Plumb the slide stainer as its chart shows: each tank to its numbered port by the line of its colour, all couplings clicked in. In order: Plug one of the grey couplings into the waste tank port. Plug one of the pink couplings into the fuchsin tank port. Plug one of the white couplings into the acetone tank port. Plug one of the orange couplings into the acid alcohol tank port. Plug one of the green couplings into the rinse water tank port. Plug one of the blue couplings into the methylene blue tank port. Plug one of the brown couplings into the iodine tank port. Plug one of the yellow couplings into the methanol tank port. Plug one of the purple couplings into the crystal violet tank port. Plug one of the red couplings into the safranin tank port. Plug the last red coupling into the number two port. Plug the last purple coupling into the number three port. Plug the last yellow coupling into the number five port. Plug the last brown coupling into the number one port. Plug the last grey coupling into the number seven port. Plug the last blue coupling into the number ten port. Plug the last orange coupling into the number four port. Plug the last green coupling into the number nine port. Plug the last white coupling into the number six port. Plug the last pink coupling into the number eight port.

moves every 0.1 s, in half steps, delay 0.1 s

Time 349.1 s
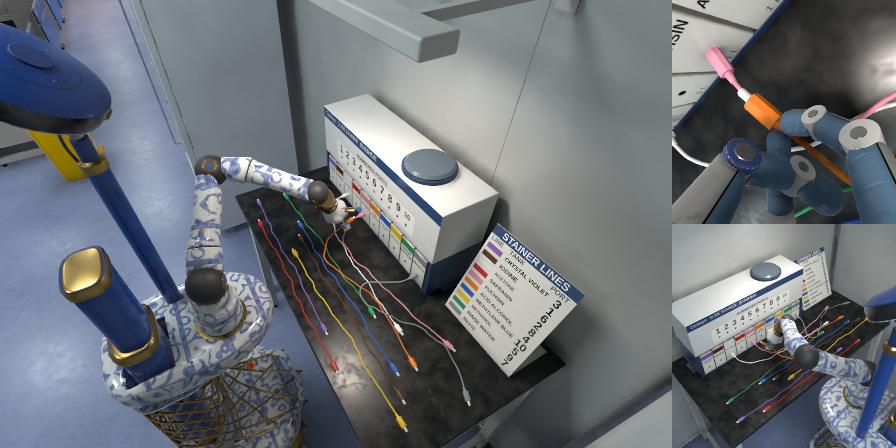C545 R504745497535588533436548440014t500528600i509501643m492500644e404668478

R542518485500524500500
R538520496500520500500
R532518504500514500500
R524516506500508500500
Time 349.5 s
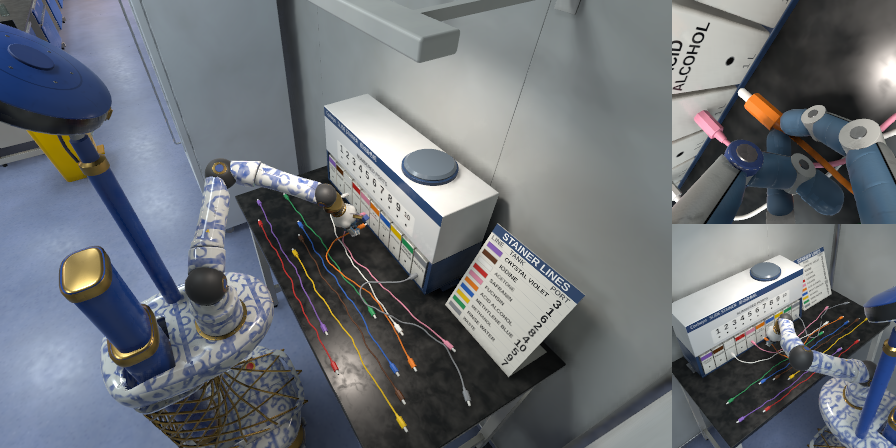C545 R514750494540588525425548454014t500528600i509501643m492500644e411675482

R513508503500504498500
hold
R498500500
hold
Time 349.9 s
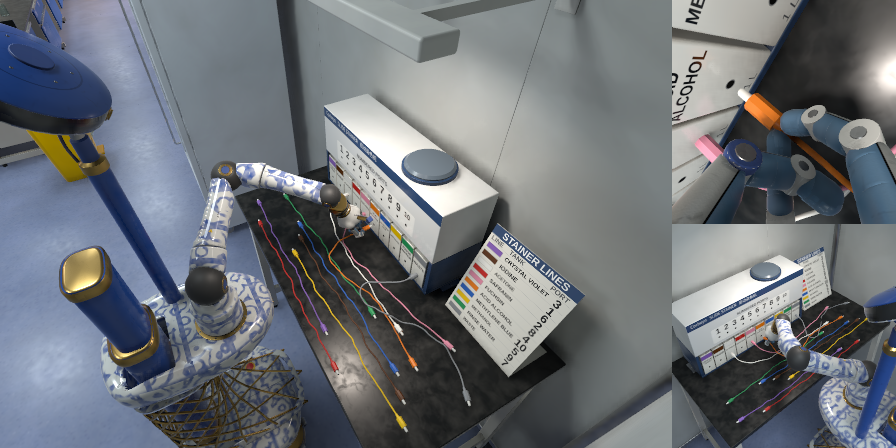C545 R517751494542588524424548456014t500528600i509501643m492500644e412676482

hold
hold
R500498500
hold
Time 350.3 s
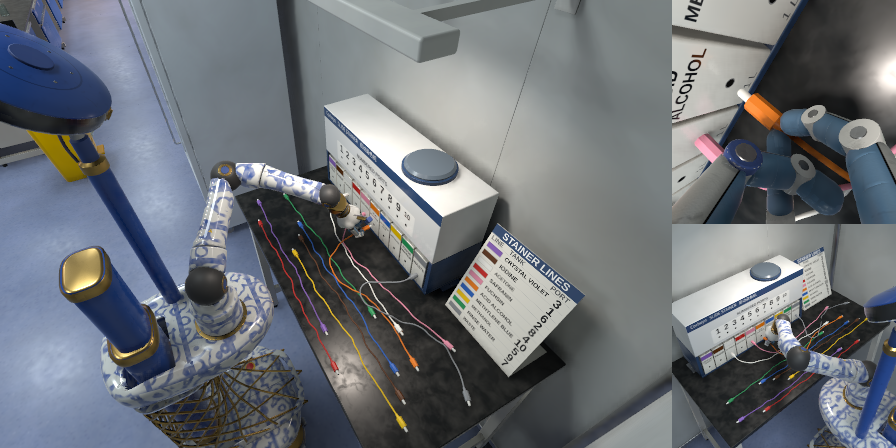C545 R517752494542588524424548456014t500528601i509501643m492500644e411676482

hold
R503498503499500502500
R507496504
R510498506499500502500
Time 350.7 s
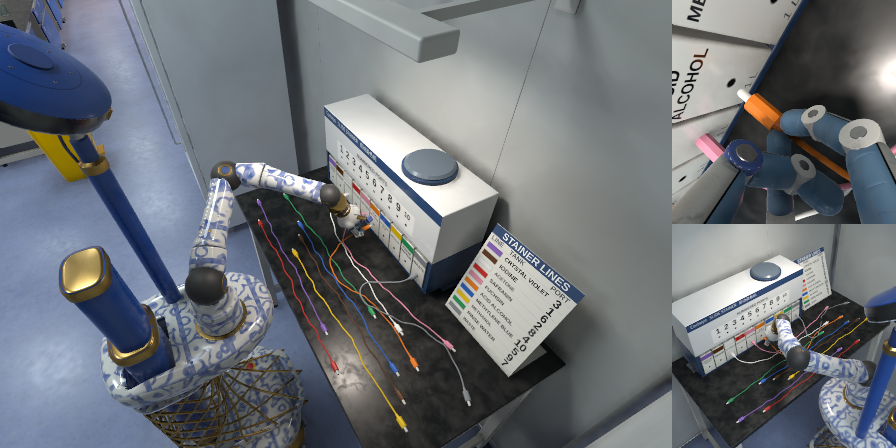C545 R517751495541588524424547456014t500528600i509501643m492500644e412677483

R510498506
R509498504
R507498502
R507498504
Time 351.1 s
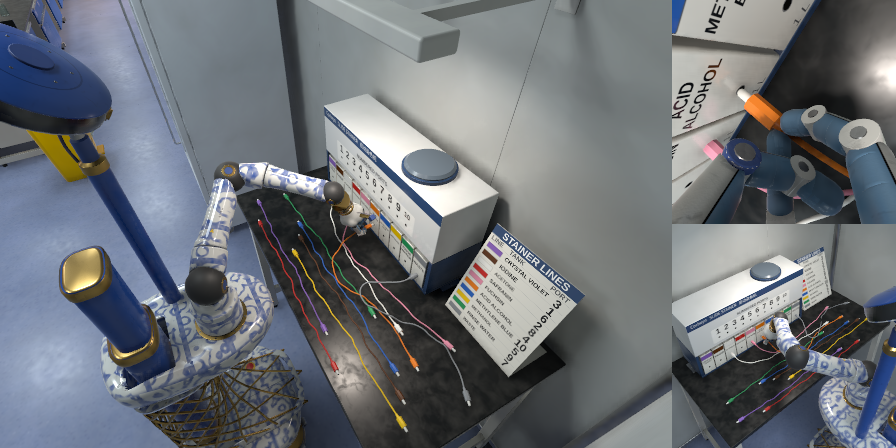C545 R519751496540589523423546456014t500528600i509501643m492500644e414677483

R510498506
R512498507
R514496507
hold
